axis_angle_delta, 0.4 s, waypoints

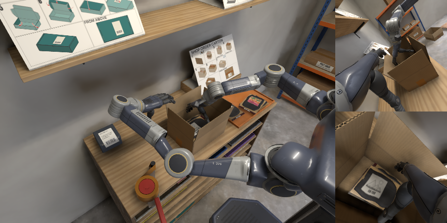R 560 40 136, -20 0 -98, 98 1 -20, 96, tips 13 -30 113, 21 123 113, 4 123 115, -13 122 112, -29 116 94. L 587 271 283, 0 -37 -93, 0 93 -37, 96, tips 15 36 106, 21 -129 107, 4 -130 108, -12 -131 104, -31 -125 83. Base. Camera 74 648 932, 55 -45 -70, -63 -78 0

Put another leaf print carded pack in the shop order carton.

right position: 0.0 -1.2 13.5; rotation: 0.59 -0.80 -0.09 0.5; thumb: 0.1 0.0 0.0; index: 0.0 0.0 0.0; middle: 0.0 0.1 0.0; ring: 0.0 0.2 -0.1; little: 0.0 0.3 -0.3
left position: 0.0 0.0 0.0; thumb: 0.0 0.0 0.0; middle: 0.0 0.0 0.0; ring: -0.1 -0.1 0.0; little: 0.0 0.0 0.0
base: 0.0 0.0 0.0
